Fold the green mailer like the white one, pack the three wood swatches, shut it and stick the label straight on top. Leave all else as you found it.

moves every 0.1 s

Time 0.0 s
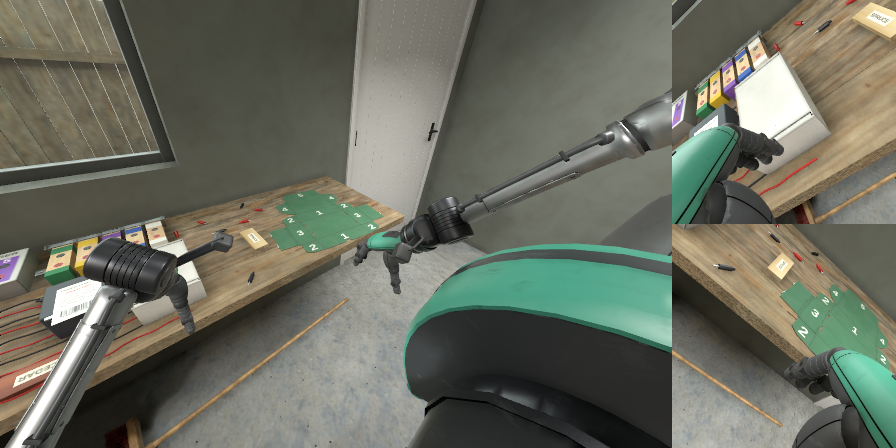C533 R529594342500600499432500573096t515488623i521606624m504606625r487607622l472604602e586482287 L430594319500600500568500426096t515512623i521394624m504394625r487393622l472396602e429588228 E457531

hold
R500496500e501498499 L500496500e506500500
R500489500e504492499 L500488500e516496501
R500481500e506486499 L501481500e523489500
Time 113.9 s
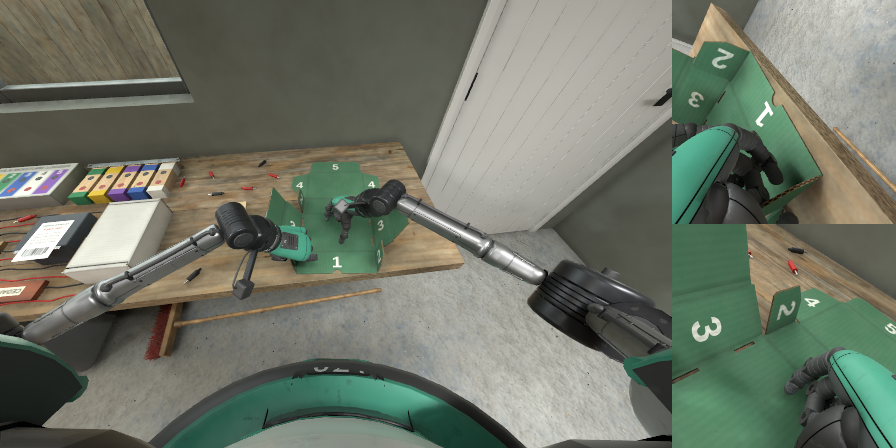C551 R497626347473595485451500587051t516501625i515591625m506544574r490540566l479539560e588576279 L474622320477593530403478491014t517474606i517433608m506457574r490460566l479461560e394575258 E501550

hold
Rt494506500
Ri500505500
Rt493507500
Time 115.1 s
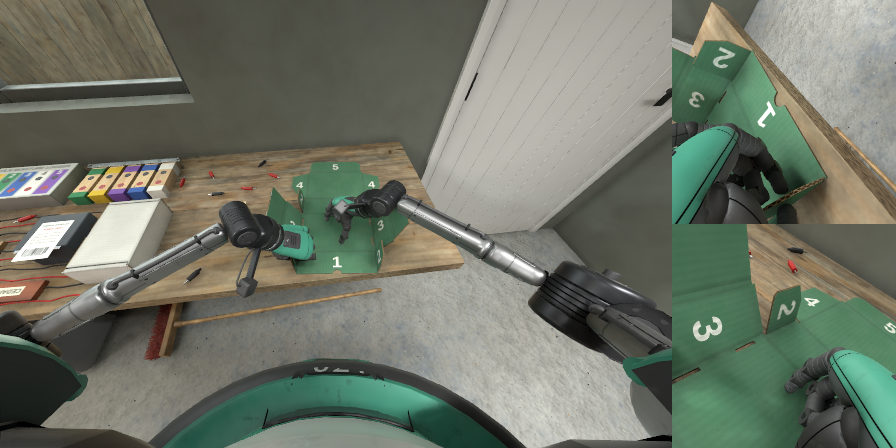C551 R497626347473595485451500587052t516502624i515594625m506544574r490540566l479539560e588576278 L475622321477593530403478491001t518467606i519444608m506457574r490460566l479461560e395575259 E501550

L501501503t500496500i500505500
Rt492507501i500502500 Lt500496500i500505500
Ri500501500 L500500503
L501498505t500498498i501504497
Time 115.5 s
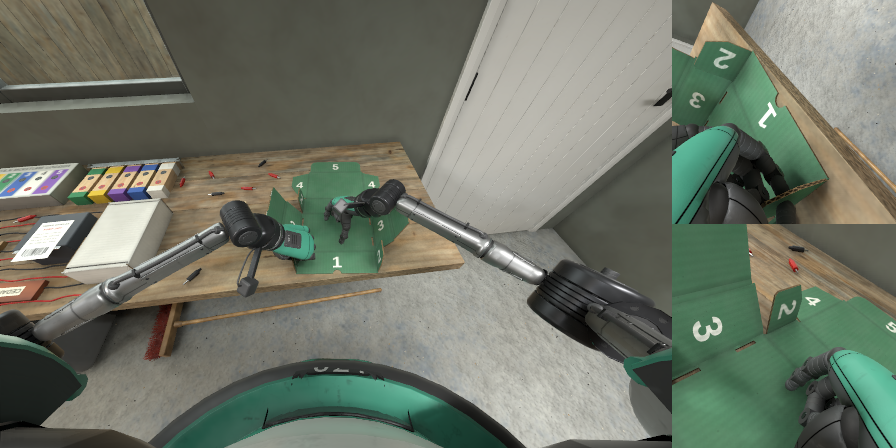C551 R497626347474595484451501587053t515501625i515595625m506544574r490540566l479539560e588576279 L476622321477593530403479491000t518464607i519447609m506457574r490460566l479461560e396576259 E501550

Ri500499500 L501497507t501490493i502510492m500500498r500500498l500500498
L500495510t502483489i504516487m500500497r500500497l501500497
Ri500498500 L500493513t502482488i503517487m500500497
L499492516t502482489i503518487m500500497r500500497l501499497
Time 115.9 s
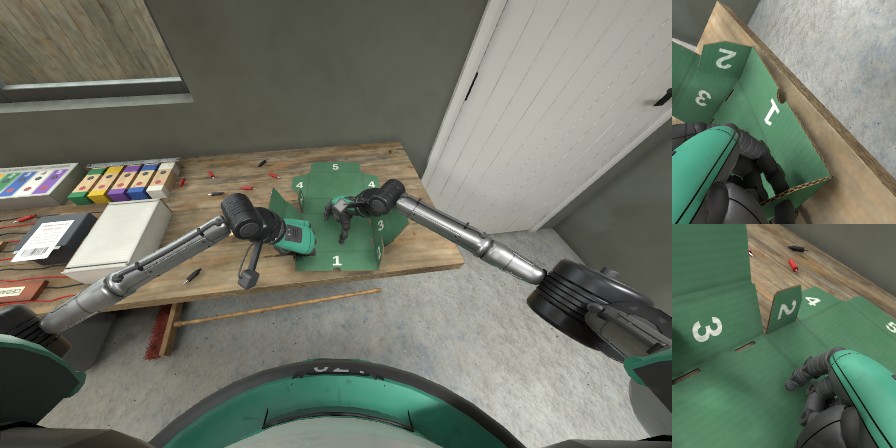C551 R497626347474595484451501587053t515501625i515595625m506544574r490540566l479539560e588576279 L476620323477593530403479492000t517463606i520448607m506457572r490460563l479461557e397576261 E501550

Rt493508499i500497500 L499492520m500500497r500500497
L498493524t503481488m500500497l500500498
Ri500495501 L499496526m500500497r500500497l500500498
L501501527
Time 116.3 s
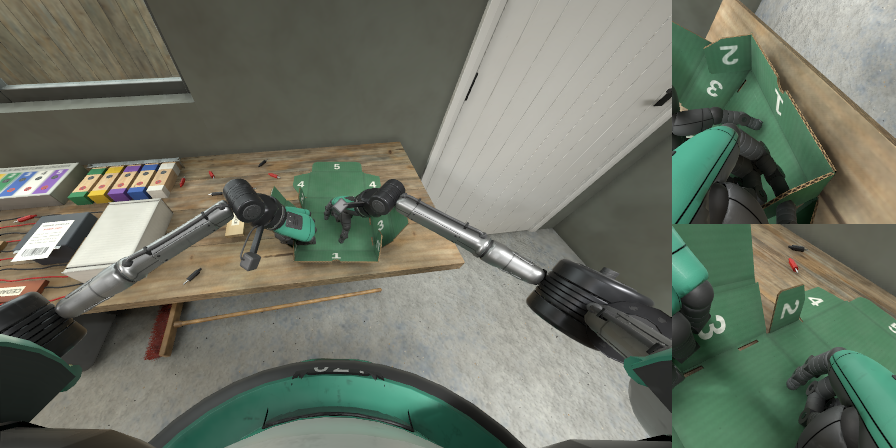C551 R497626347474595484451501587052t515503624i514597624m506544574r490540566l479539560e588576279 L476618331477593529403479492000t519464607i520449607m506456568r490460560l479460554e399576265 E501550

Rt492507500i501492502 L502506526m500500497r500499497l500499498
Rt492506500 L501511525
Ri501491501 L500513522
Ri501490501 L500515519i503516489m500500497r499499499l500499498
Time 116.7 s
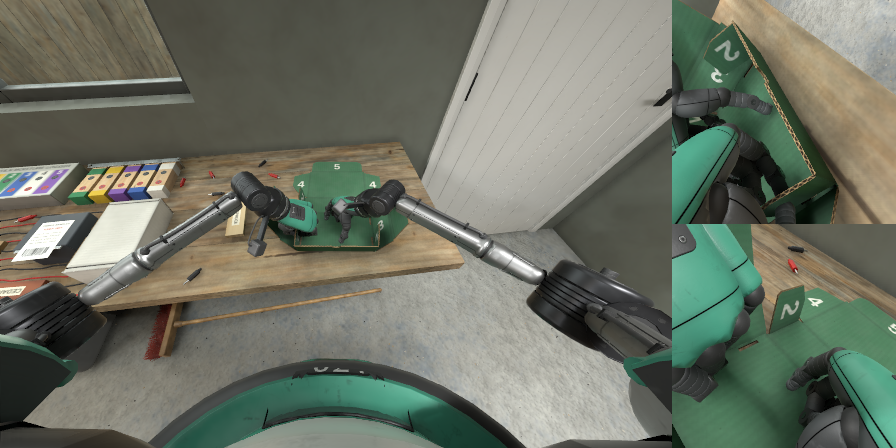C551 R497626347474595485451501587052t515502624i514595625m506544574r490540566l479539560e588576279 L476621339477593530403479492000t517464606i520450606m506456566r490459558l479459553e403577269 E501550

Ri501490501 L499515514
Ri501489501 L499515510
Rt492507501 L499508503i503515490m500499499r500499499
Ri501489501 L498498493
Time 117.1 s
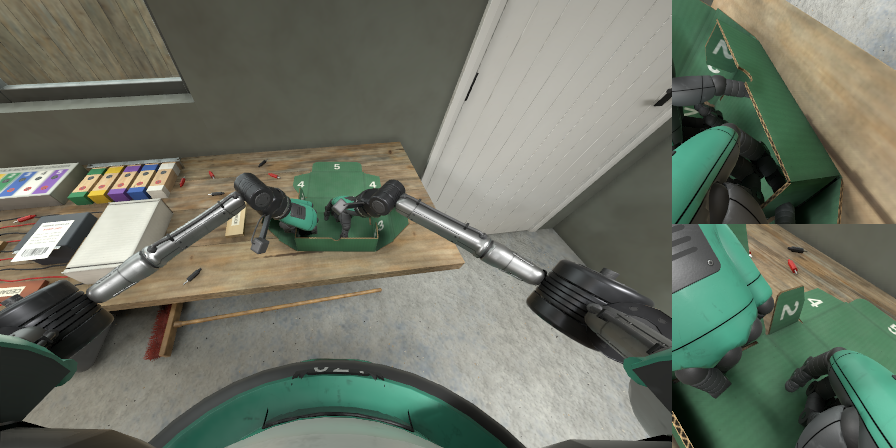C551 R497626347473595485451500587052t515501624i515594625m506544574r490540566l479539560e588576279 L476623342477593530403479492000t517465606i520450606m506455563r490459557l478459551e405577270 E501550

Ri501489501 L498491485
L499490480t503479486r500499499
Rt493508500 L500493482
hold
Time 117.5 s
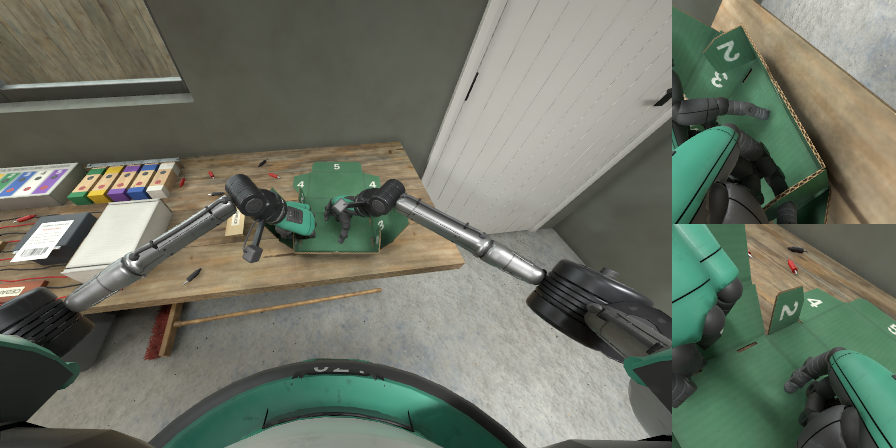C551 R497626347473595485451501587052t515501625i516592625m506544574r490540566l479539560e588576278 L476619334477593531403479492000t518464607i520450607m506455563r490457556l478459551e401576266 E501550

hold
hold
Rt493508500i500491501 Lt501483489i502512493
Lt501494497i501504498
Rt494508500 Lt500501500i500499500
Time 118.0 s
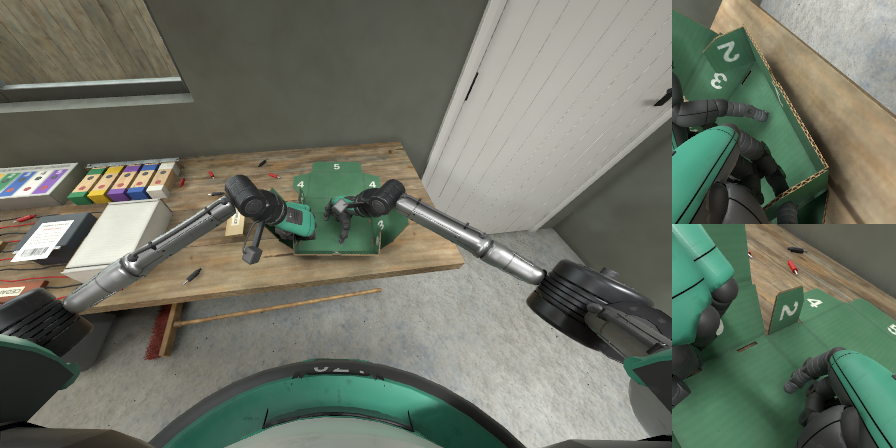C551 R497626347473595485451500587051t515501624i516592625m506544574r490540566l479539560e588576278 L476619334477593530403479491000t519465607i520450607m506455563r490457556l478459551e400576266 E501550

L500501501t500501500
Rt494508500 Lt500502499i500498500
Lt500502499i499497500
Ri499491501 Lt500506499i499492500m500501502r500501501l500501501
